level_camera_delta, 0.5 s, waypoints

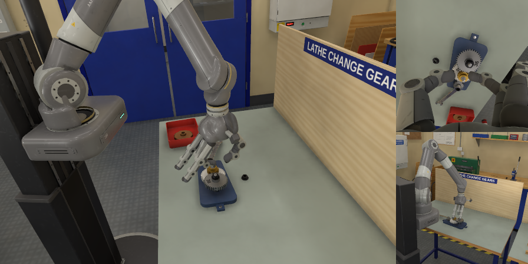R 25 505 654, -1 100 0, -93 -1 -36, 26, tips 0 -26 157, 30 121 161, 0 23 160, -30 123 158. Base. Camera 619, -4 51 86, 100 9 0

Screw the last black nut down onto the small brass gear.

R520500513501386500499t500500500i500503497m500500500r500502498 B500500500
